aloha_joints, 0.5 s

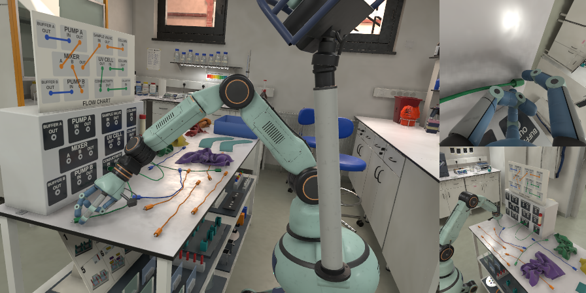R joints -19 28 93 60 25 -89, 575 309 9, 37 56 -74, 42 61 67, 38, tips 0 28 102, 23 13 147, -23 13 147. Torso joints 145. Base. Camera 10 928 455, 27 -93 -25, -95 -29 8
[-0.327, 0.486, 1.631, 1.054, 0.436, -1.562, 0.27, 0.000, 0.028, 0.102, 0.023, 0.013, 0.147, -0.023, 0.013, 0.147, 0.145, 0.000, 0.000, 0.000]

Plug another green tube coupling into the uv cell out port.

[-0.327, 0.490, 1.631, 1.059, 0.434, -1.569, 0.07, 0.000, 0.029, 0.103, 0.004, 0.002, 0.140, -0.003, 0.002, 0.140, 0.145, 0.000, 0.000, 0.000]
